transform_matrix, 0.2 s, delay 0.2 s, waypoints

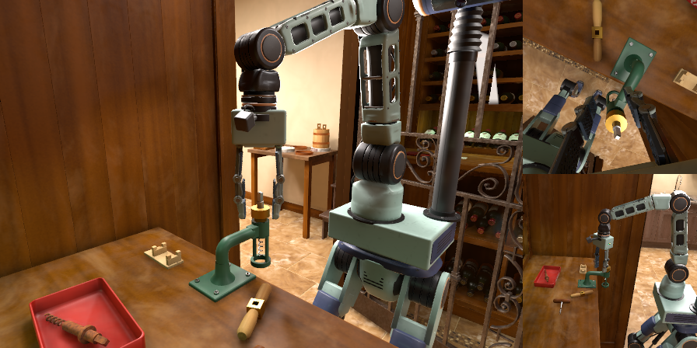R 430 -51 144, 1 0 -100, 70 -71 1, 50. Base. Camera 821 349 338, -69 -69 -23, -71 71 0
matrix: 0.714 0.700 0.008 0.430 0.700 -0.714 -0.002 -0.051 0.004 0.007 -1.000 0.144; gripper: 0.050
base: 0.000 0.000 0.000

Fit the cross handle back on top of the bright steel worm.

matrix: 0.834 0.551 0.006 0.490 0.551 -0.834 0.000 0.004 0.005 0.004 -1.000 0.099; gripper: 0.046
